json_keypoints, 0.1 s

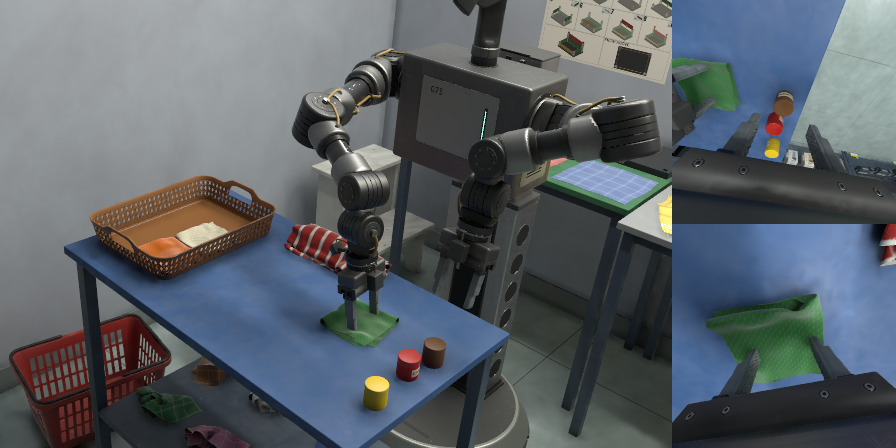R 522 88 19, -1 14 -99, -100 -9 0, 70. L 478 271 147, 26 0 -97, 1 100 0, 64. Base. Camera 1591 918 947, -67 -58 -47, -68 73 7
{"right": {"points": [523.9, 71.5, 138.2, 567.3, 91.8, 19.3, 477.5, 84.1, 19.4]}, "left": {"points": [446.8, 271.4, 262.8, 478.3, 313.0, 146.8, 477.7, 228.5, 147.1]}, "base": [0.0, 0.0, 0.000]}

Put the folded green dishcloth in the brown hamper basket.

{"right": {"points": [524.1, 71.6, 133.7, 567.7, 91.9, 14.9, 477.9, 84.2, 14.9]}}
